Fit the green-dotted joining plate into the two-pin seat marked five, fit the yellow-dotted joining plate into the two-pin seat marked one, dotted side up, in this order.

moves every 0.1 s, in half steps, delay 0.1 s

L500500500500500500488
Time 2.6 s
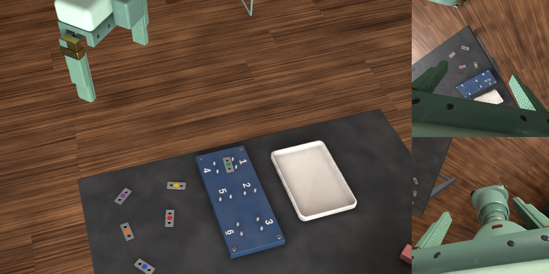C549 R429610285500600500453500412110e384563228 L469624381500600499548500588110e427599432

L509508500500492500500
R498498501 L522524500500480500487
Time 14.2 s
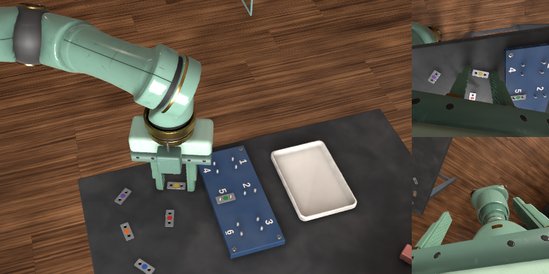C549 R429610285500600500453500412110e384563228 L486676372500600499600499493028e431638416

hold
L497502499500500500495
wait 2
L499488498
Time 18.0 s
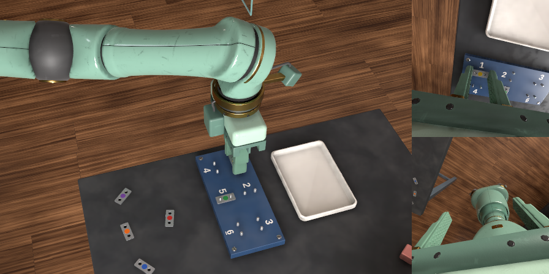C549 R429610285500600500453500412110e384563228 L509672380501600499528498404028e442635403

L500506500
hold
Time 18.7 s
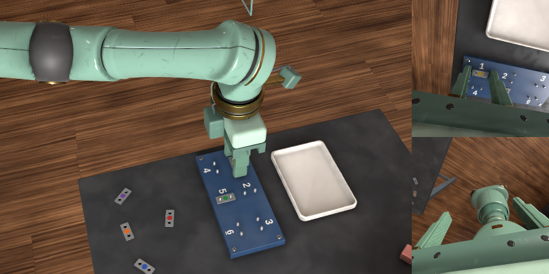C549 R429610285500600500453500412110e384563228 L509673380501600499528499404033e442636403

hold
L498498501
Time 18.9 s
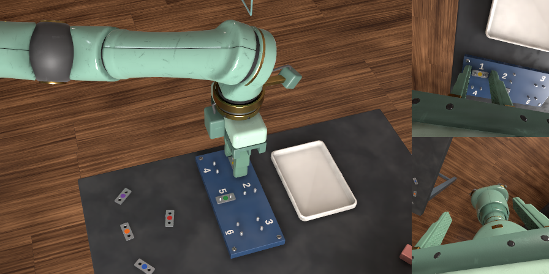C549 R429610285500600500453500412110e384563228 L509673380501600499528499404033e442636403

hold
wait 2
L500484500
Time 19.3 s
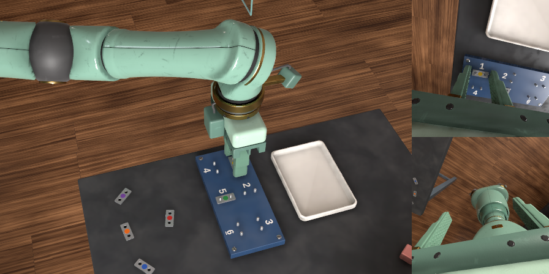C549 R429610285500600500453500412110e384563228 L509673380501600499528499404033e442636403

L498466501
L491448500
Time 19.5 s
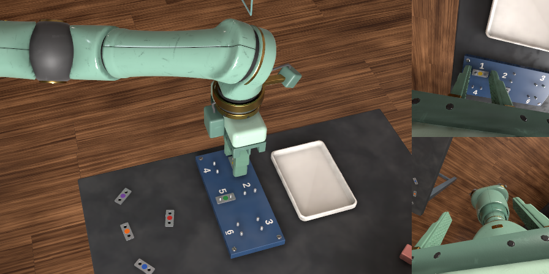C549 R429610285500600500453500412110e384563228 L509672380501600499528499404033e442635403

L482434500500500500508
L466422499e496438551
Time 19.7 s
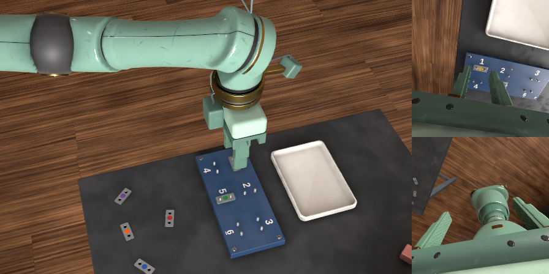C549 R429610285500600500453500412110e384563228 L508666380501600499528499404033e443632405

L453418499e487426563
L449428501
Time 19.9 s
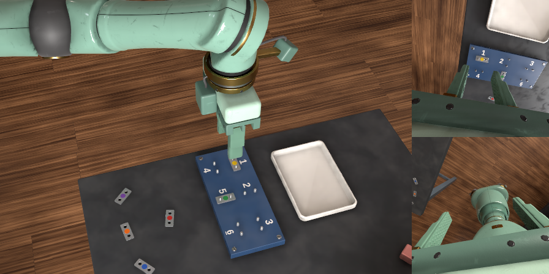C549 R429610285500600500453500412110e384563228 L505658379502600499528499404041e442626410

L453442499499500503507
L463456498
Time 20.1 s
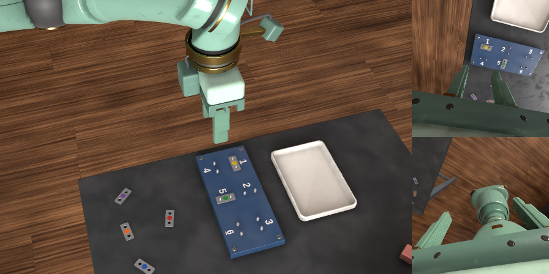C549 R429610285500600500453500412110e384563228 L500650380502600499528499404041e440619416

L476468501
L487482500498500501500
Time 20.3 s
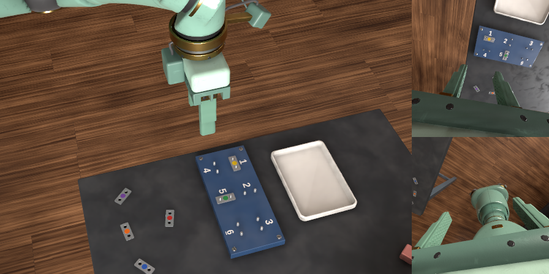C549 R429610285500600500453500412110e384563228 L496645379502600499528499404048e439614419

hold
hold
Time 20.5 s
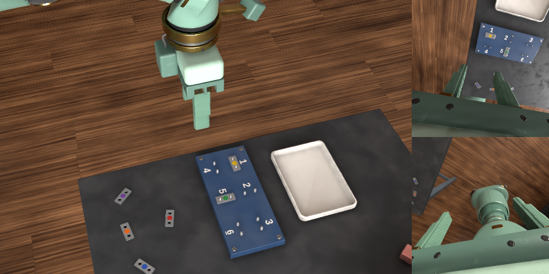C549 R429610285500600500453500412110e384563228 L494643379501600499528499404048e438613420

hold
hold
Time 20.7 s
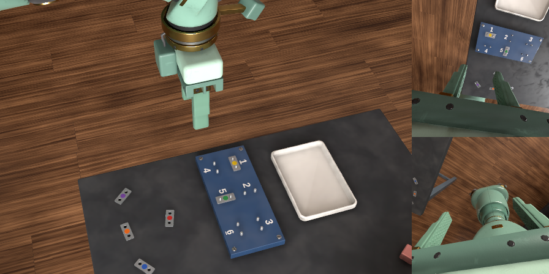C549 R429610285500600500453500412110e384563228 L494643379501600499528499404048e438613421

L498498501
hold
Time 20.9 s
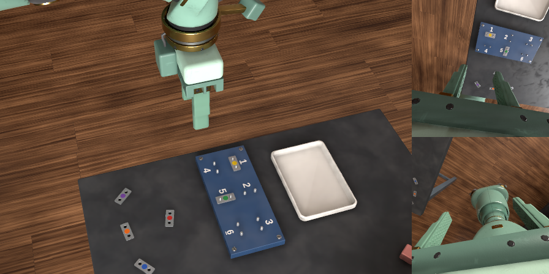C549 R429610285500600500453500412110e384563228 L494643379501600499528498404048e438613421

hold
hold
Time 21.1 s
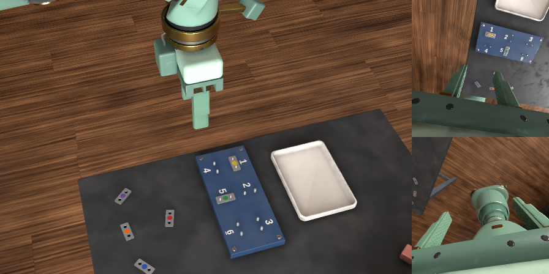C549 R429610285500600500453500412110e384563228 L494643379501600499528498404048e438613421

hold
hold
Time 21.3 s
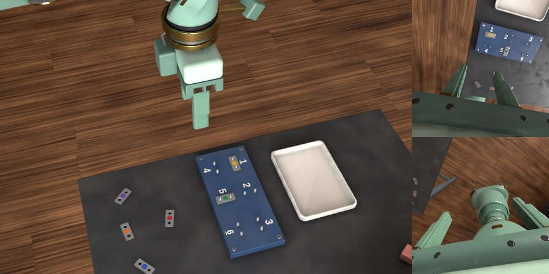C549 R429610285500600500453500412110e384563228 L494643379501600499528498404048e438613421

hold
hold
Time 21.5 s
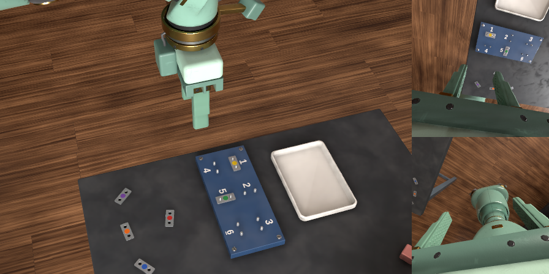C549 R429610285500600500453500412110e384563228 L494643379501600499528498404048e438613421

done
